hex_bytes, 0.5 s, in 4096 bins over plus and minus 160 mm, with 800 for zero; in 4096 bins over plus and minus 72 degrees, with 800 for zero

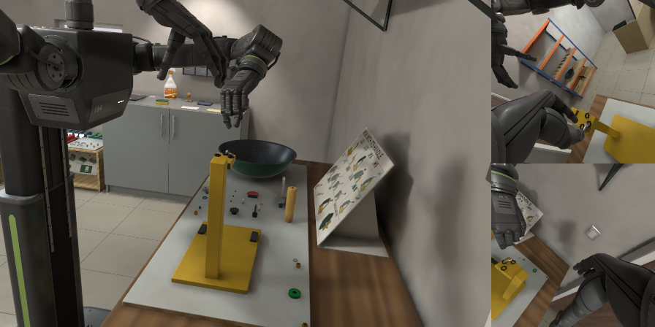R -84 72 612, 0 100 0, 99 0 -15, 81, tips 13 -10 103, 18 89 104, 3 90 105, -11 90 102, -24 88 86. L -13 184 786, 5 99 -14, 56 9 82, 6, tips 13 -27 104, 13 -53 106, 5 -37 62, -8 -34 55, -18 -33 49. Base. Camera 538, 3 33 94, 100 -8 0

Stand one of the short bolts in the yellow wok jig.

7C37FD80F8008078000008008008008008008008008008008008008008008008007E37D180A7FA803801EDA8008008008008008008008008008008008008008008007FA4E27FD
